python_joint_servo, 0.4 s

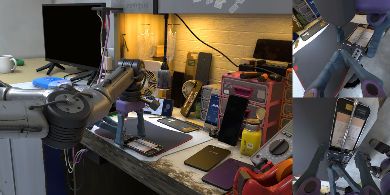R joints 78 14 -61 50 64 -101 -67, 652 -182 25, 1 0 -100, -99 -13 -1, 82. L joints 67 3 -74 72 -149 45 38, 652 -130 26, 67 -52 -52, -61 -79 0, 0. Torso joints 20. Camera 111 -882 386, 63 73 -26, 76 -65 2
right.servo_j([1.369, 0.248, -1.072, 0.868, 1.119, -1.769, -1.173])
right.gripper.move(0.082)
left.servo_j([1.169, 0.053, -1.283, 1.255, -2.595, 0.794, 0.665])
left.gripper.move(0.000)
torso.move(0.020)

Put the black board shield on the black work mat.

right.servo_j([1.372, 0.242, -1.073, 0.851, 1.120, -1.772, -1.182])
right.gripper.move(0.062)
left.servo_j([1.167, 0.050, -1.286, 1.249, -2.594, 0.793, 0.664])
